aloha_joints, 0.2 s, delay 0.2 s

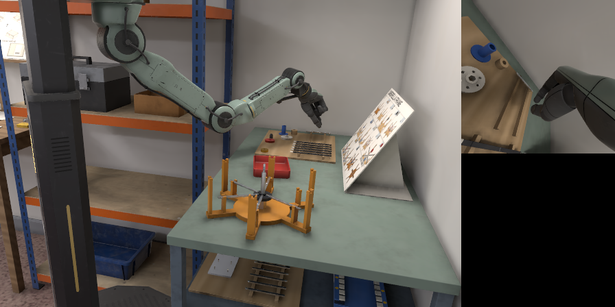R joints -1 47 71 7 -66 -45, 895 31 88, 38 -31 -87, 78 62 12, 0, tips 19 43 148, 22 69 150, 8 53 90, -13 49 80. Torso joints 539. Base. Camera -207 -1142 470, 47 82 -32, 87 -49 3
[-0.018, 0.812, 1.231, 0.124, -1.154, -0.791, 0.00, 0.019, 0.043, 0.148, 0.022, 0.069, 0.150, 0.008, 0.053, 0.090, -0.013, 0.049, 0.080, 0.539, 0.000, 0.000, 0.000]

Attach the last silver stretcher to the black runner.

[-0.088, 0.940, 0.909, 0.144, -0.943, -0.835, 0.00, 0.019, 0.043, 0.148, 0.021, 0.070, 0.150, 0.008, 0.052, 0.090, -0.013, 0.049, 0.079, 0.539, 0.000, 0.000, 0.000]
